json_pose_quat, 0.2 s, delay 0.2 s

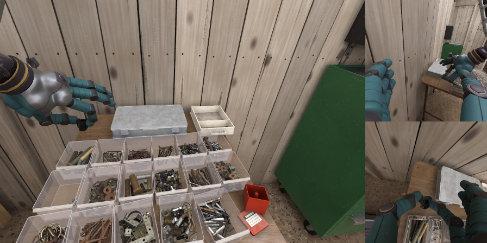R 556 -299 118, 57 -22 -79, 16 -92 37, 117, tips 0 -29 231, 37 117 235, 0 117 235, -37 20 234. L 599 24 293, 39 -92 -7, -92 -39 8, 202, tips 0 120 232, 37 -117 234, 0 -117 234, -37 -117 234. Camera -38 -559 477, 82 -16 -55, -16 -99 5
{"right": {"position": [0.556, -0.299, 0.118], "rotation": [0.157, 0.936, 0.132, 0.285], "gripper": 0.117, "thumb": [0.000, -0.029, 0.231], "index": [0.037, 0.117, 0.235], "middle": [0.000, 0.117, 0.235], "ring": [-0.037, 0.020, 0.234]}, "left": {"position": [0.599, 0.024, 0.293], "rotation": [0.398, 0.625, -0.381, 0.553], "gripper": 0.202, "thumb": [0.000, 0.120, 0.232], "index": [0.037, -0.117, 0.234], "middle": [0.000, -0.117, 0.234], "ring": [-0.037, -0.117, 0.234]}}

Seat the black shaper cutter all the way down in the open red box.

{"right": {"position": [0.553, -0.306, 0.123], "rotation": [0.157, 0.936, 0.136, 0.285], "gripper": 0.103, "thumb": [0.000, -0.019, 0.228], "index": [0.037, 0.116, 0.235], "middle": [0.000, 0.116, 0.235], "ring": [-0.037, 0.005, 0.228]}, "left": {"position": [0.599, 0.024, 0.294], "rotation": [0.398, 0.625, -0.381, 0.554]}}
